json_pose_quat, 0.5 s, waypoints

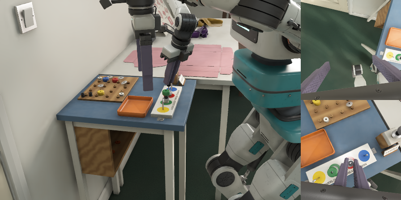R 356 -192 85, 20 -28 -94, -81 -59 0, 15. L 481 166 258, 0 0 -100, 0 -100 0, 128. Base. Camera 544 917 561, -9 -89 -45, -99 12 -4
{"right": {"position": [0.356, -0.192, 0.085], "rotation": [0.081, 0.877, -0.447, 0.155], "gripper": 0.015}, "left": {"position": [0.481, 0.166, 0.258], "rotation": [0.000, 1.000, 0.000, 0.000], "gripper": 0.128}, "base": [0.000, 0.000, 0.000]}

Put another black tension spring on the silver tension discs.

{"right": {"position": [0.356, -0.192, 0.060], "rotation": [0.081, 0.877, -0.447, 0.156], "gripper": 0.012}}
